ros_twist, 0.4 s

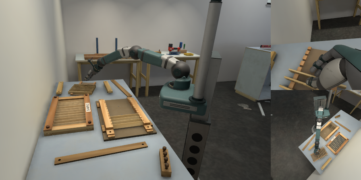R 870 -185 91, 56 45 -70, 32 -89 -32, 13, tips 15 33 125, 21 61 125, 4 60 125. Base. Camera -10 1123 617, 28 -88 -37, -95 -32 5

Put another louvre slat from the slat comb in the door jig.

twist: {linear: {x: 0.000, y: 0.002, z: 0.000}, angular: {x: 0.00, y: 0.00, z: 0.00}}
gripper: {position: 0.013}
thumb: {thumb_x: 0.000, thumb_y: 0.000, thumb_z: 0.000}
index: {index_x: 0.000, index_y: 0.000, index_z: 0.000}
middle: {middle_x: 0.000, middle_y: 0.000, middle_z: 0.000}
cmd_vel: {linear: {x: 0.037, y: 0.000}, angular: {z: -0.051}}
